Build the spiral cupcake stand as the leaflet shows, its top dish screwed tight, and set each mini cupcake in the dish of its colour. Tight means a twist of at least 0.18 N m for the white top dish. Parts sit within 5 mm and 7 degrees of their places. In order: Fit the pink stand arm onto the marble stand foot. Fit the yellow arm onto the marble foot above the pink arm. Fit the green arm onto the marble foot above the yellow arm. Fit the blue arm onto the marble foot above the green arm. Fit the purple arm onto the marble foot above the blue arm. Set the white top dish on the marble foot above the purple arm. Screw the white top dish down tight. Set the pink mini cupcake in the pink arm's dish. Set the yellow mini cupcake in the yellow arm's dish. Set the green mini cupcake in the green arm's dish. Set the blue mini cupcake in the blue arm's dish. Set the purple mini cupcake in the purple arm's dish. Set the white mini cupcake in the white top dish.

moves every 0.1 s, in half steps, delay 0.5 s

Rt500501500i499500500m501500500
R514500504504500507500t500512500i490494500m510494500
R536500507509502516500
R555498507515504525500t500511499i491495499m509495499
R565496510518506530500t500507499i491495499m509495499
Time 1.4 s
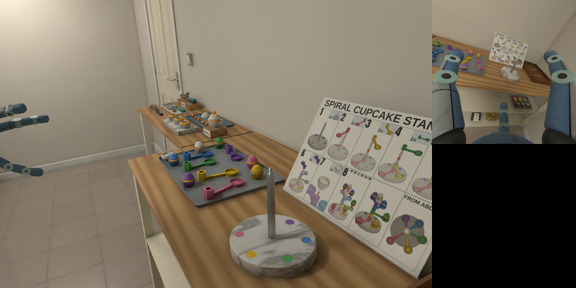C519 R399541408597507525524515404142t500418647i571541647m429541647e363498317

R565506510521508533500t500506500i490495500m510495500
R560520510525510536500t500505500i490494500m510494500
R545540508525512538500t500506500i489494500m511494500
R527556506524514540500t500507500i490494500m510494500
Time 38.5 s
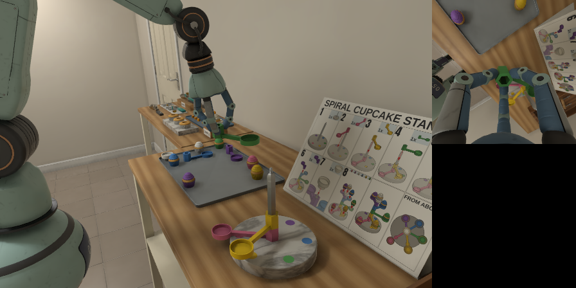C519 R500555434518598508573492432022t500479646i517509646m485508646e412456412

R541502419497526499500
R530500439497518499500
R518500465499510498500
R508502485499504498500
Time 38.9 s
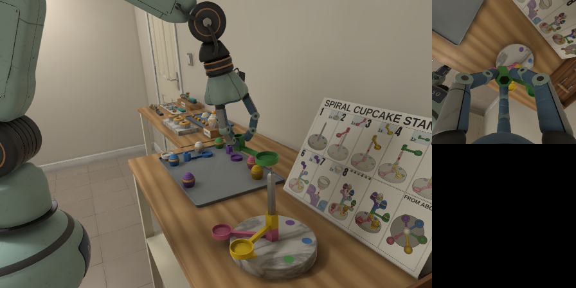C519 R511555410519598502547493412022t500479646i517509646m485508646e420458407

R503500495497502499500
R501498497
R502500499
hold
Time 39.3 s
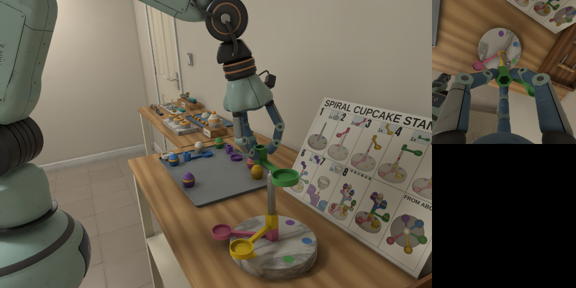C519 R519555393519598498530492405022t500479646i517509646m485508646e426461404

R500500500
hold
R501500502
R512506511499502504500
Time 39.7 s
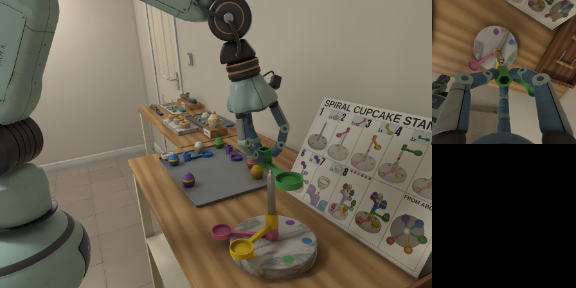C519 R520555392520598497529491405022t500479646i517509646m485508646e427461403

R523512520498502507500m510493494
R520520516
R509524508501500502500
R500524500
R497524499
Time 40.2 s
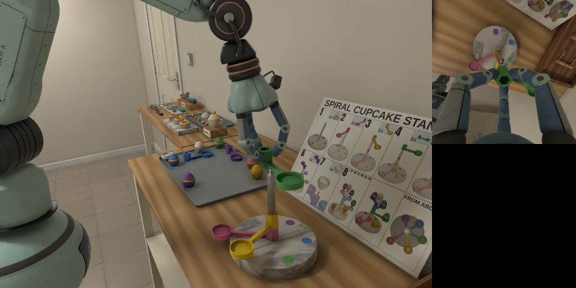C519 R521556393519598497528492404022t500479646i517509646m485508646e428462404

R500522500
R500522500
R500530500500498500500
R500540500500494500500
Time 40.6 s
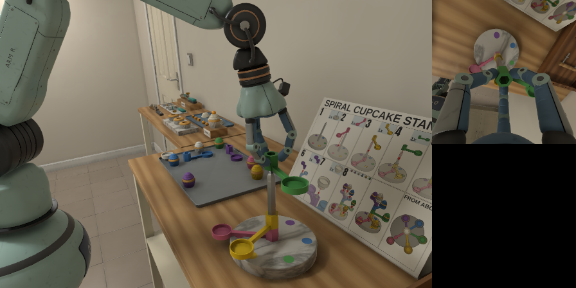C519 R523561395516599496528492404022t500479646i517509646m485508646e433465404

R500554500500494500500
R500566500
R501568502499498498500
R501560502
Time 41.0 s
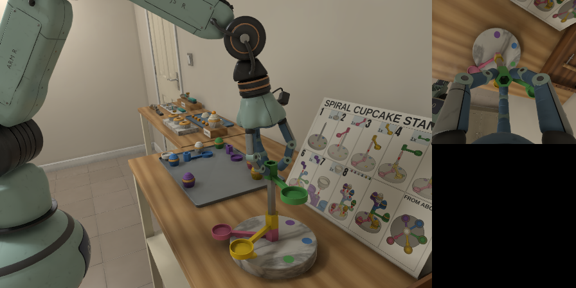C519 R523567395516599497529492405022t500479646i517509646m485508646e435466404

R500544500
R500526500
R500512500
hold
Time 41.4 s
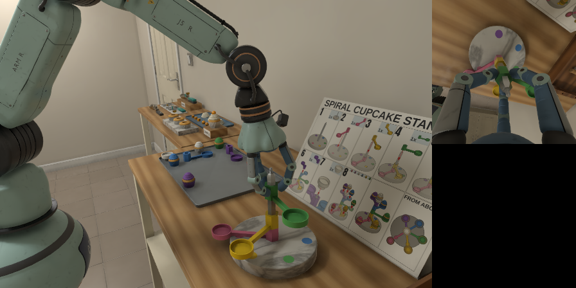C519 R523580395516599497532492406022t500479646i517510646m485508646e440470404

hold
R500504500501502502500t500504499i495497498m505497498
R500504500501504502500t500500501i499500500m500500501
Rt500498500i502501500m498501500
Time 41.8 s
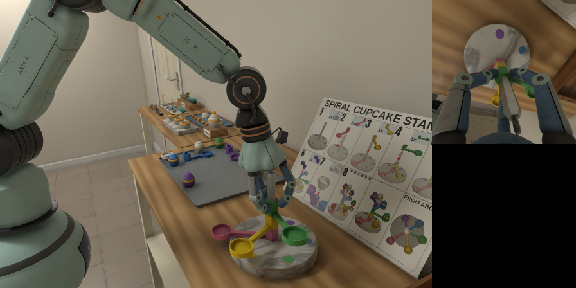C519 R523586395517598497532491406022t500480646i517510646m485508646e443472404

R500502500500498500500t500496500i503502500m496502500
R500496500500496500500t500489500i510505500m489507500
R500484500t500485500i513508500m483510499
R500462500t500490500i510506500m488508500
R499436503m494504500
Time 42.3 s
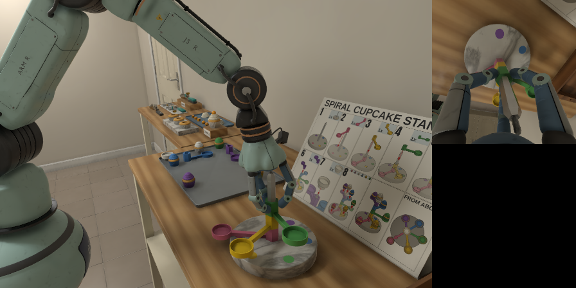C519 R523586395516599497530492405024t500479647i518510646m484509647e443472404

R496408508
R490398520500498500500
R474418555504494499500
R459450587505490496500
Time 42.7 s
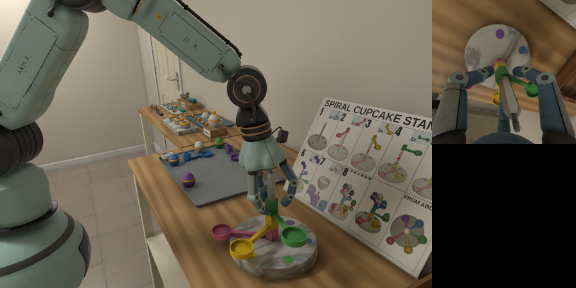C519 R523584395516599497532492406049t500466646i527516646m472516646e441471404

R451478605506486492500
R448494610508486487500
R447500613511486484500
R445502613515486480500
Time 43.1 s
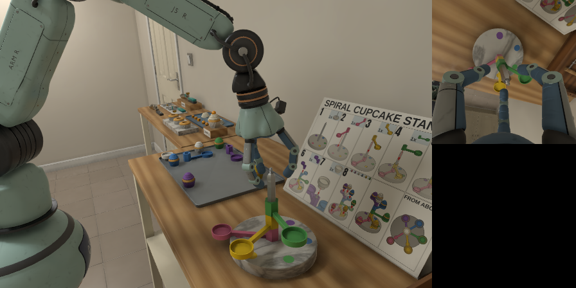C519 R522564399517598498533492406055t500464646i531518646m469518646e430463406

R444502611513484477500
R446502611513484477500
R449502612512484479500
R448502610511484482500
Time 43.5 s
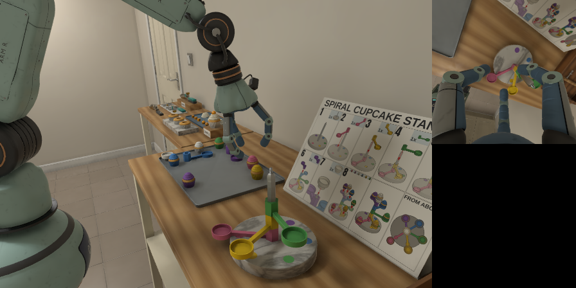C519 R510560425527596506543494410055t500464646i531518646m469518646e417457411

R447502614508484485500
R448502616503484491500
R449506614500484500500
R451514613498484507500
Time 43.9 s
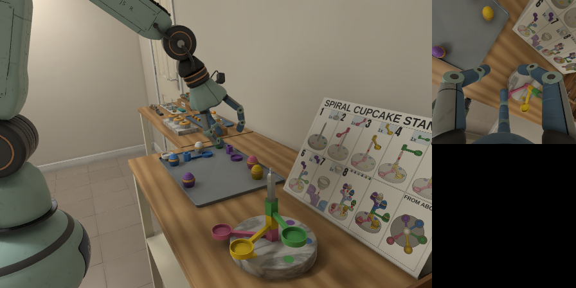C519 R499560447540590517551494414055t500464646i531518646m469518646e405454413

R452528611496484512500
R455540612492484515500
R457552605493484517500
R457564599494484519500
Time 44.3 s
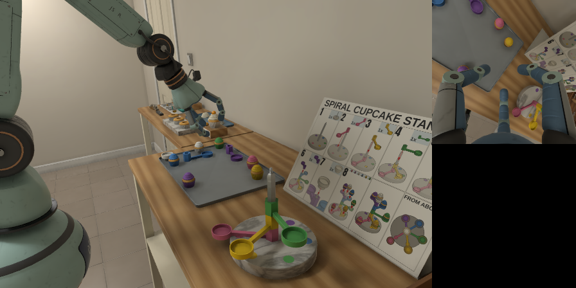C519 R488560473546585525560491421055t500464646i531518646m469518646e403453417

R459572594495484516500
R463576592496484514500
R464574588499486509500
R466570581501488504500
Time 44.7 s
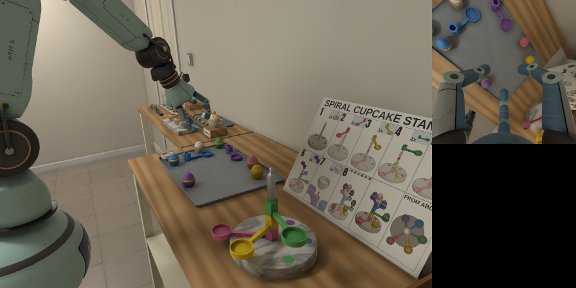C519 R477567497535590525570493428055t500464646i531518646m469518646e410458431

R471556564503492501500
R479540545503494501500
R490524527
R496512512502498499500
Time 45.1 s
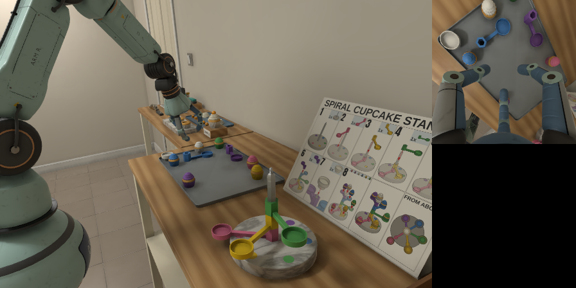C519 R468583518521595524578498437055t500464646i531518646m469518646e417469448

R497506505
hold
hold
hold
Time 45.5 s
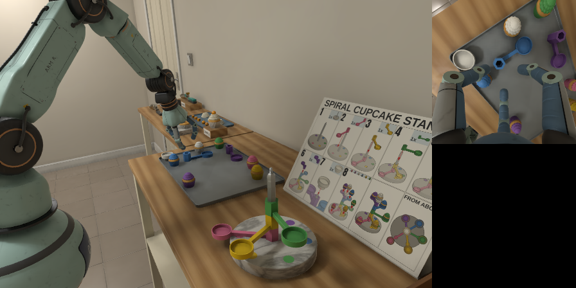C519 R462594530519595526581500442055t500464646i531518646m469518646e418476457

R503520503t500504500i496498500m504498500
R505542509
R506548511t500504500m504498500
R503544509t500504500i497498500m504498500
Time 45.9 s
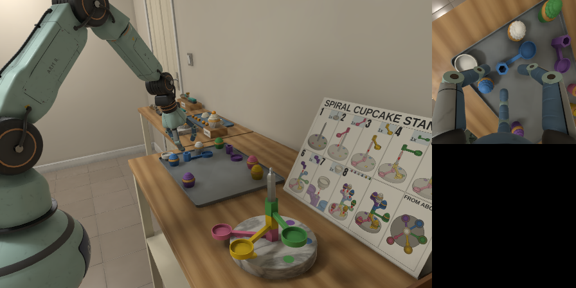C519 R461595532519594527582500442055t500464646i531518646m469518646e418476458

R501536504t500504500i497498500m504498500
R500528500t500504500i497498500m504498500
R500516500t500504500i497498500m504498500
Rt500504500i497498500m504498500
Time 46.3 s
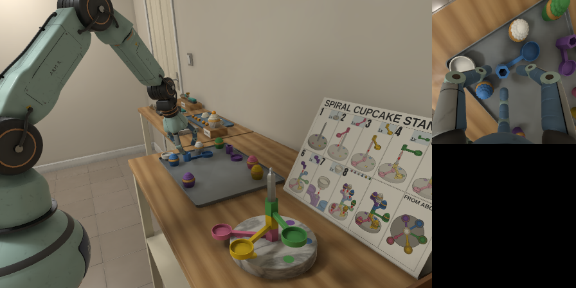C519 R462602533519595527582500442048t500468646i527516646m472516646e420480462

Rt500504500i497498500m504498500
Rt500504500i497498500m504498500
Rt500504500i497498500m504497500
Rt500504500i497498500m504497500
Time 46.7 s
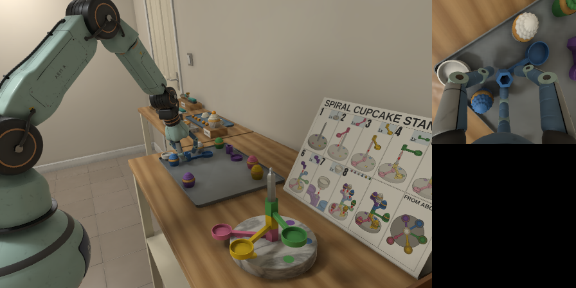C519 R462608534519594527582500442039t500473646i524514646m477514646e422484465

Rt500504500i501501500m504497500
Rt500504500m504498500
Rt500502499i497498499m503498498
Rt500504497i492495497m507495496
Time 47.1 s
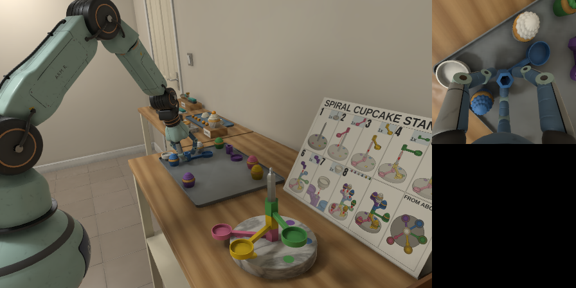C519 R462608534519594527582500442029t500478646i521512646m481511646e422484465

Rt500506497i489494496m509494495
Rt500505498i493497498m506495497
R502494499i494497498
R505466490i495497498
R509438476500502500500
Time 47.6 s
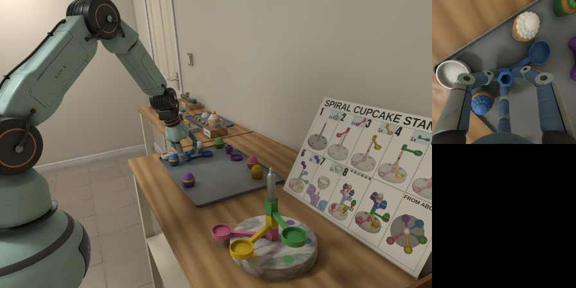C519 R462608534519594527582500442025t500480647i520512646m484510647e422484465

R518426448500506500500
R529430421500510500500
R536434406500512500500
R538438399500514500500t500506497i493496497m508495496
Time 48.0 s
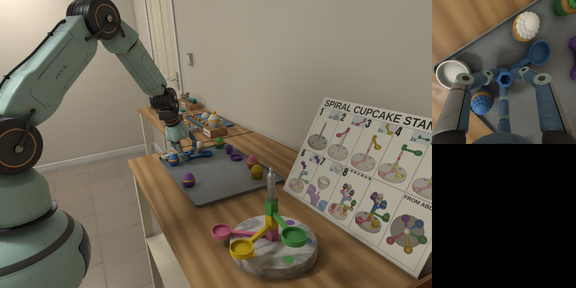C519 R462607533519595527582500442024t500480646i518511646m483509646e422482463

R538440399498514501500t500507497i492495496m509494495
R538440399498514501500t500508497m510494495
R537438397500516500500
R536440399500518500500
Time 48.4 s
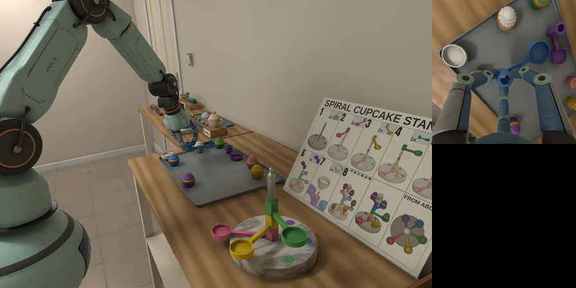C519 R468590517521594526578500437024t500480646i519511646m483509646e419470449

R538442399498518501500m509493495
R540444398498516501500
R541448396497516499500
R540456392497518499500
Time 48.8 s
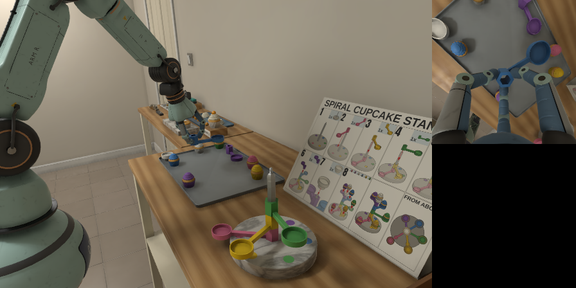C519 R476578498523594524571501430023t500481646i518511646m484509646e415461432

R541466389500518500500
R544474391500518500500
R546482386497518499500
R548490383497516499500
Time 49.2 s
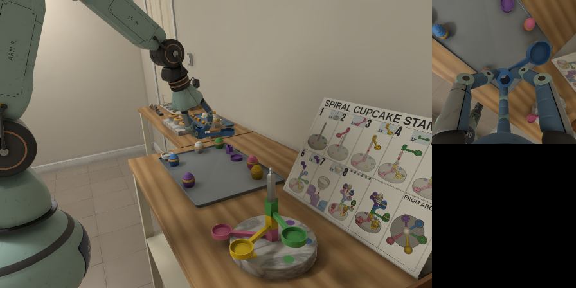C519 R484565475526594522562501421023t500481646i518511646m484509646e408455420

R546494384500516500500
R544496386500516500500
R544498386497516499500
R546498386497516499500
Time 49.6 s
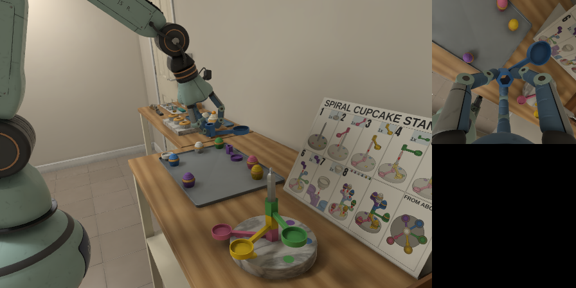C519 R494558451528594518551502414023t500481646i518511646m484509646e405453413

R544498391497514499500
R542498398497512499500
R534498417497508499500
R522498440500506500500
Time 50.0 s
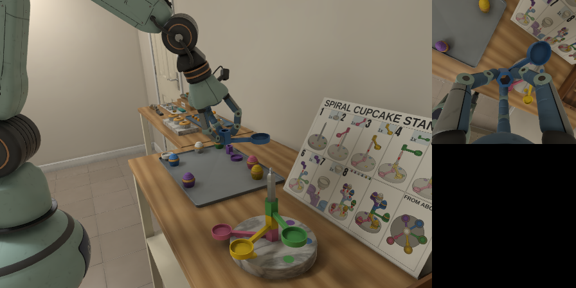C519 R503557425530594515540502408023t500481646i518511646m484509646e409454409

R513500464500504500500t499507497i495495498m508494496
R508500485t499505498i497497499m506495497
R503500495497502499500t499505498
R501500497
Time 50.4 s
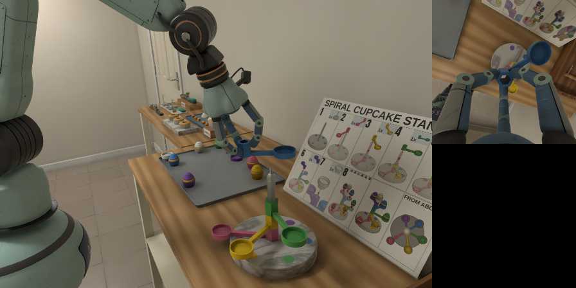C519 R513556400532594512531501405023t500481646i518511646m484509646e416456404

hold
hold
hold
R517502501
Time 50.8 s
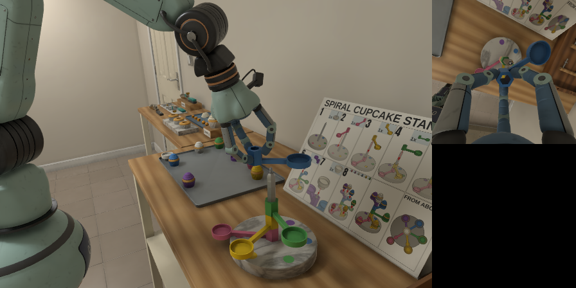C519 R515556395532594511529501404024t500481646i519511646m484509646e418457403

R534504501
R539508502497500499500
R530512501
R515518501
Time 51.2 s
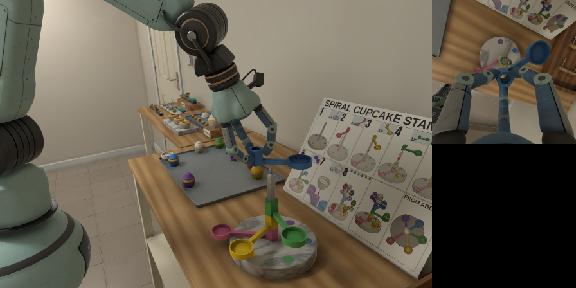C519 R515556394532594510529501404024t500481646i519511646m484509646e418457403

R504522501
R500524500
R500522500
R500518500
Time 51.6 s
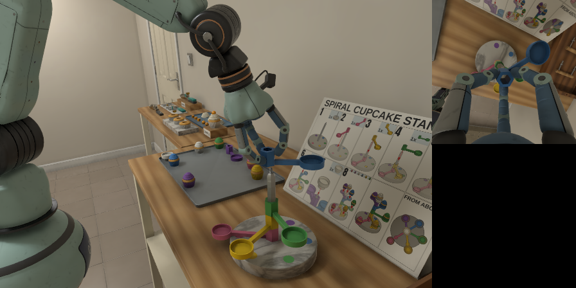C519 R523558395533594509529500404024t500481646i519511646m484509646e424460402

R500520500500498500500
R500532500500492500500
R502544499500488500500
R502550499
